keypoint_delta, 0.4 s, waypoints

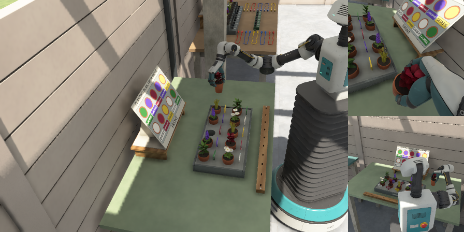R 182 1044 1658, 17 94 -29, -87 0 -49, 52, tips 15 12 124, 24 78 125, 6 79 126, -10 40 59, -21 39 53. Base. Camera 1161, -6 61 79, 100 9 0

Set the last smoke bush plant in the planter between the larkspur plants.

R477448415487500491513500506t501510499i500495499m500494499r499502498l500501499 B499500499
